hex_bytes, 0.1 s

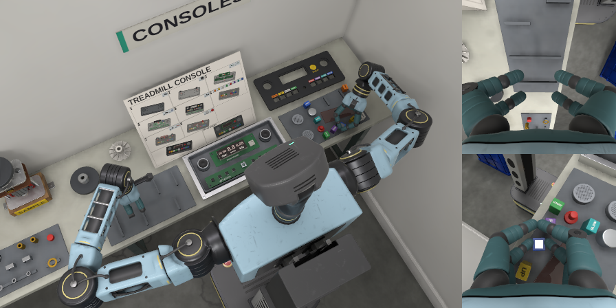R 411 1400 694, -35 74 -57, -85 1 52, 0, tips 19 -9 128, 19 4 126, -19 16 131, -19 -16 131. L -318 1304 383, 0 100 0, 45 0 -89, 39, tips 19 28 112, 19 -27 112, -19 -27 112, -19 27 112. Base. Camera 1435, 0 92 38, 100 0 0

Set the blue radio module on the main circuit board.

866805792800800800FFF8007848448008C58788008D087C80073687B800800800800800800A75800800800800800800800800800800800800800800800
